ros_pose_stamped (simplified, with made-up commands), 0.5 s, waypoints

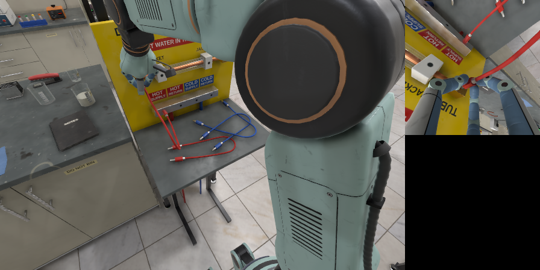R 570 72 1161, 43 1 -90, -18 98 -8, 12, tips 0 -17 147, 11 9 145, -8 9 143. Base. Head -31 46. Camera 44 169 1462, 59 -36 -72, -52 -86 0
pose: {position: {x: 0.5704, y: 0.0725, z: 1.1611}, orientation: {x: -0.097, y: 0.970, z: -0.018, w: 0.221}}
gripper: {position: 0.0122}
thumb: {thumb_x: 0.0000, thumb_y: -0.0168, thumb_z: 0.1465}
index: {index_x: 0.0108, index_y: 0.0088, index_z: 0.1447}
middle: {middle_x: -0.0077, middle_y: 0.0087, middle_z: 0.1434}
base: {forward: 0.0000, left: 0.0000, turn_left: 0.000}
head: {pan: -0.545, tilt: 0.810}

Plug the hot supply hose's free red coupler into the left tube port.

pose: {position: {x: 0.5776, y: 0.0727, z: 1.1614}, orientation: {x: -0.097, y: 0.970, z: -0.018, w: 0.222}}
gripper: {position: 0.0000}
thumb: {thumb_x: 0.0000, thumb_y: 0.0022, thumb_z: 0.1365}
index: {index_x: -0.0071, index_y: -0.0042, index_z: 0.1327}
middle: {middle_x: 0.0057, middle_y: -0.0042, middle_z: 0.1333}
